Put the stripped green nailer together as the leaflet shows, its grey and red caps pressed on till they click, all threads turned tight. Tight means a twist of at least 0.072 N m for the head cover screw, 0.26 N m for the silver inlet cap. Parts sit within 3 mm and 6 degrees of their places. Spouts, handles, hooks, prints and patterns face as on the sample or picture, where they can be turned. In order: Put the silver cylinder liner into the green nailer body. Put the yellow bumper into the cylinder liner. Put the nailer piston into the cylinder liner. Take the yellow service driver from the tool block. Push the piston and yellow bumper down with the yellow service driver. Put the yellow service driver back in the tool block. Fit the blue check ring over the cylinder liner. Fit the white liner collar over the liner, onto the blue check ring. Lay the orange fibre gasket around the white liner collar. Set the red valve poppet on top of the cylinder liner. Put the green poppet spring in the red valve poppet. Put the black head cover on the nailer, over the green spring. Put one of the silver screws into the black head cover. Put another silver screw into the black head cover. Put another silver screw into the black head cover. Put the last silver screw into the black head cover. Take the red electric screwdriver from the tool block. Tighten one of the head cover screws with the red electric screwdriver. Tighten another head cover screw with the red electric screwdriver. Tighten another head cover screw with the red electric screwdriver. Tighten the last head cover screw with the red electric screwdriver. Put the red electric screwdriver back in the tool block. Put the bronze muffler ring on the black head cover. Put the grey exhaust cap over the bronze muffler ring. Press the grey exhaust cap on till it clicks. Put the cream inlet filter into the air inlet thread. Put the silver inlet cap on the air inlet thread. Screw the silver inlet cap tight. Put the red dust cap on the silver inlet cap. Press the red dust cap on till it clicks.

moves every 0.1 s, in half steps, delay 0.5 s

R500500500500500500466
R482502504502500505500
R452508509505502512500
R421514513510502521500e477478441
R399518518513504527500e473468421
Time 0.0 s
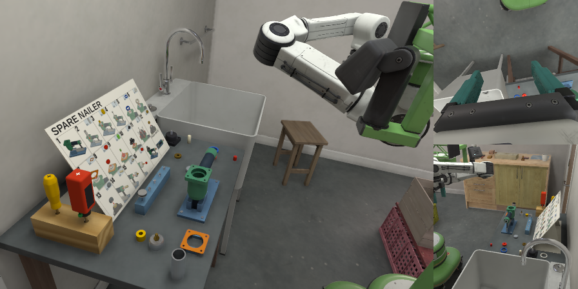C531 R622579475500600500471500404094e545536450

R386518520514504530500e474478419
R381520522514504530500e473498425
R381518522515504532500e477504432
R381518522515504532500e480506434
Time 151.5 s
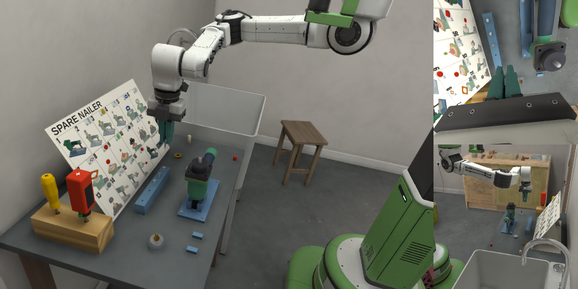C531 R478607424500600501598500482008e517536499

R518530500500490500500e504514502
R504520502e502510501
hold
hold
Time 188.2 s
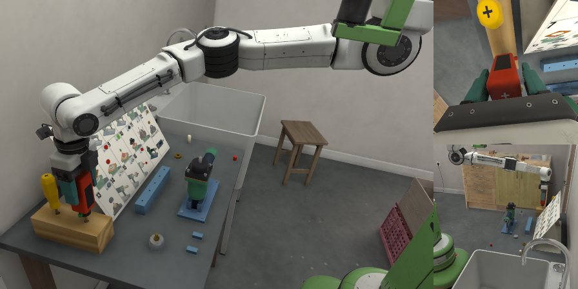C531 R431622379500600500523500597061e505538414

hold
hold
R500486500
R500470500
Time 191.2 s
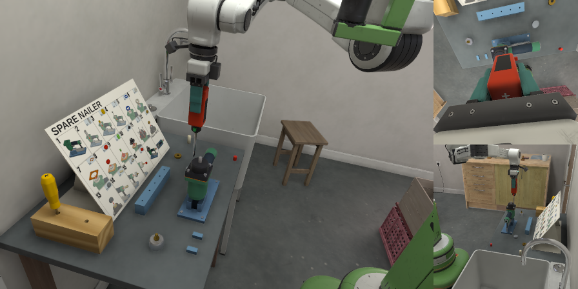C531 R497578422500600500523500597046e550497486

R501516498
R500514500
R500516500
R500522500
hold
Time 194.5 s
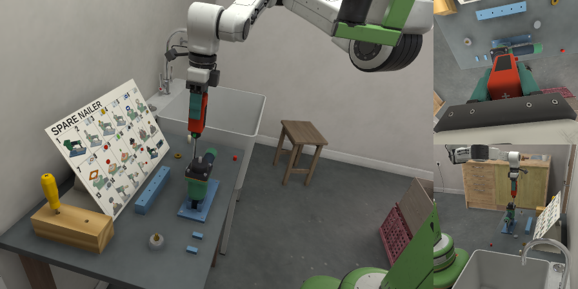C531 R497582422500600500522500598046e549501487

R502494501502498501500
R502470501500492500500
R500438496e507458490
R498424486e502448483
R491444461e479462471
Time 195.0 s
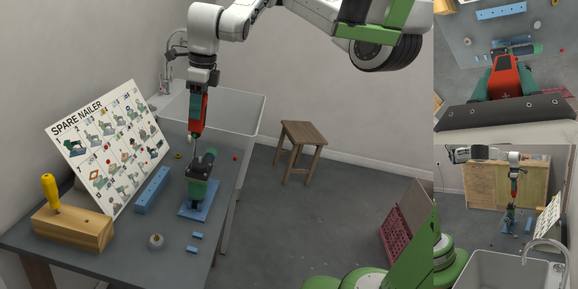C531 R497582422500600500521500598046e549501487

R486474441
R486516443
R490542463502500501500
R497546485
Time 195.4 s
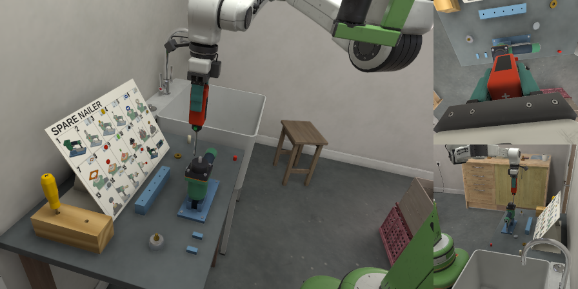C531 R497574421500600500518500598046e550497486

R501532494
R503516499
hold
hold
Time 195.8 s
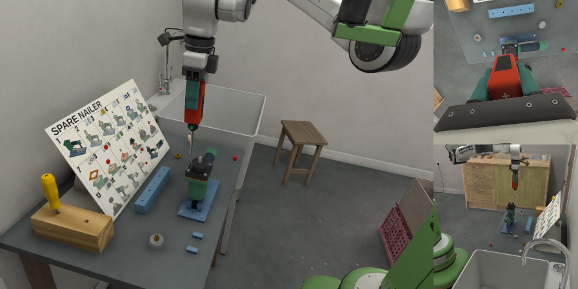C531 R494572411500600500518500598046e543493480

hold
R498502499
R496508498498500499500e496502498
R496512498e496504498
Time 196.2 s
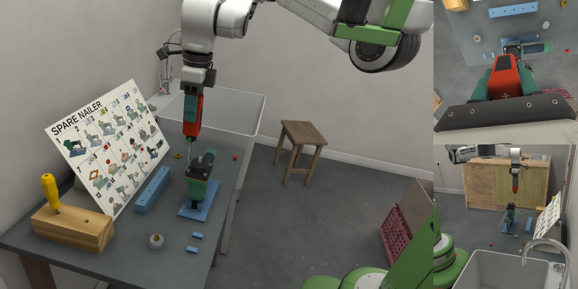C531 R494578410500600501518499598046e539498479

R498512499
R501512498
R501512498
R500516500
R500520500499500502500
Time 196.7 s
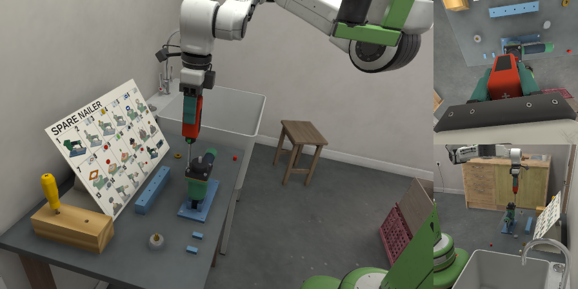C531 R493579409500600500518500598046e539499479

R502522501
hold
hold
hold
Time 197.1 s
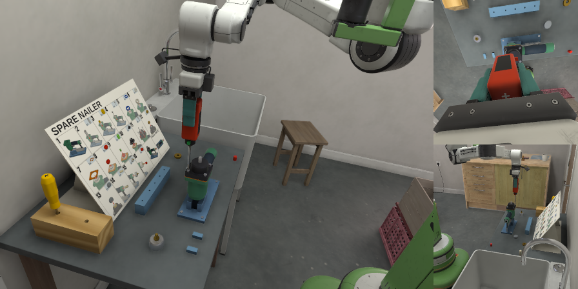C531 R493581409501600500518500598046e538500479

hold
hold
hold
hold
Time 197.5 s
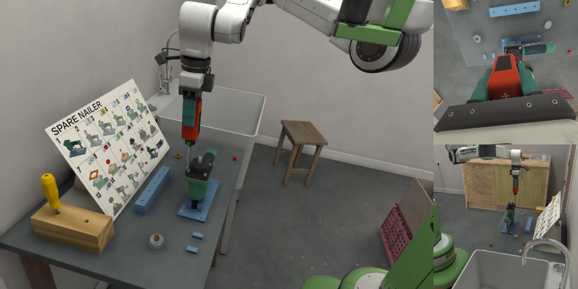C531 R493581409500600500518500598046e538500479

hold
hold
hold
hold
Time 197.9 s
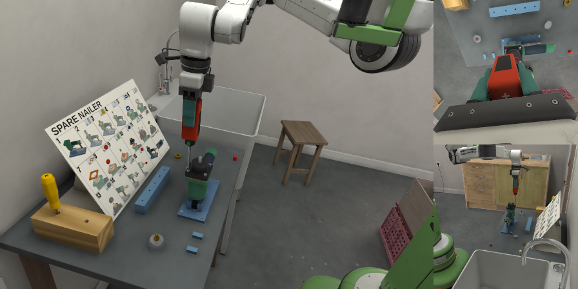C531 R493581409500600500518500598046e538500479

hold
hold
hold
hold
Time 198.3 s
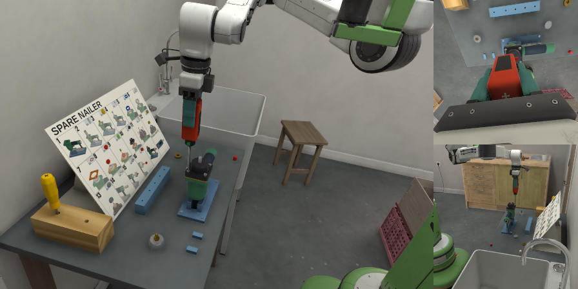C531 R493581409500600500518500598046e538500479

hold
hold
hold
hold
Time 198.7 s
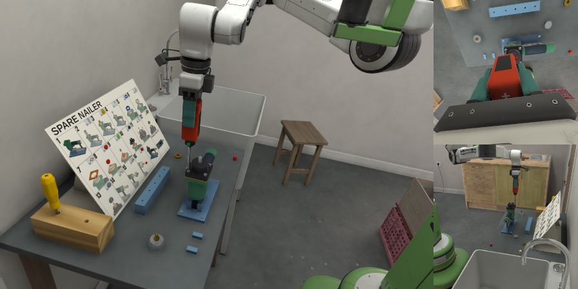C531 R493581409500600500518500598046e538500479

hold
hold
hold
hold
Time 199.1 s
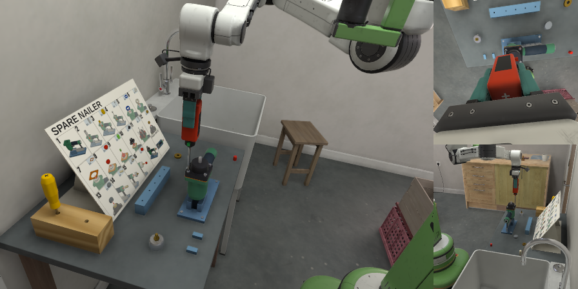C531 R493582409500600500517500598046e538501479

hold
hold
hold
hold
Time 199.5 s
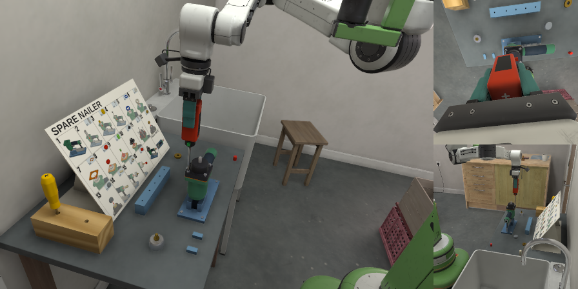C531 R493582409500600500517500599046e538501479

hold
R501494498500498500500
R503470499500492500500
R507438499e514460498
R517424498e521446498
R540444492e525468508
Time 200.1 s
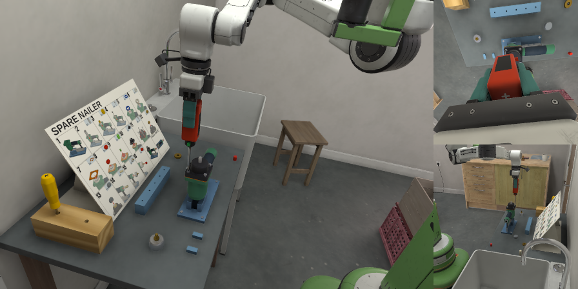C531 R493582409500600500516500599046e538501479

R561474486e518512518
R556514488e506538519
R539544491e496538512
R521548495e492530503
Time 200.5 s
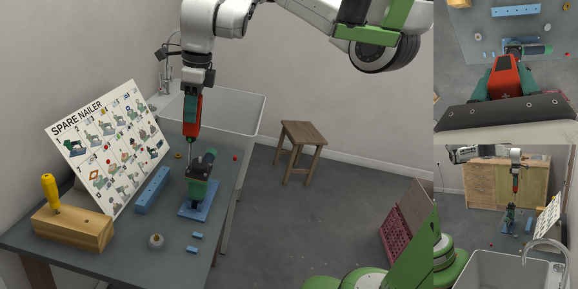C531 R494576409500600500513500599046e540497479

R508534497e492520498
R500516500
R500504500
hold
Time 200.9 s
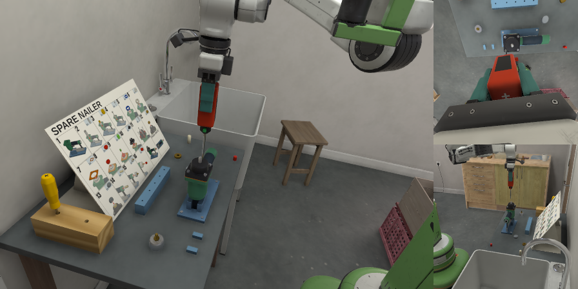C531 R504570407499600500513500599046e544497482

hold
hold
R498502499501500503500
R496506498
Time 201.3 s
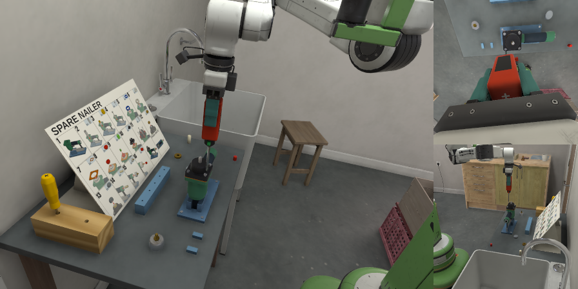C531 R506578406500600500513500599046e542501483

R496510498
R500512500
R500514500
R500514500
R500516500
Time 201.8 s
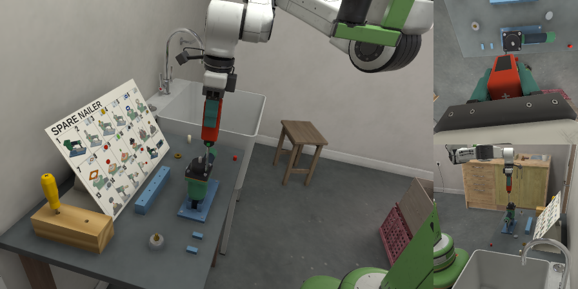C531 R506579406499600500513500599046e542502483

R499520502
R499522502
hold
hold
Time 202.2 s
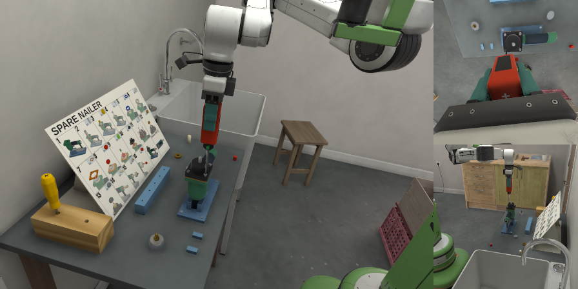C531 R506581406499600500513500599046e541503482

hold
hold
hold
hold
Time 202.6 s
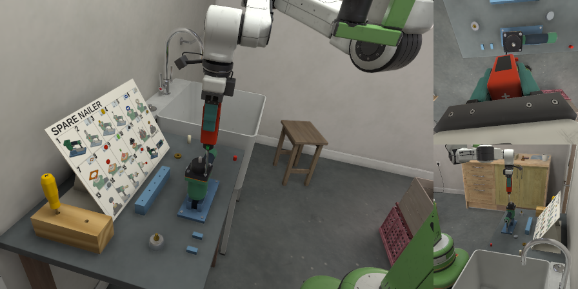C531 R506581406499600500513500599046e541504482

hold
hold
hold
hold
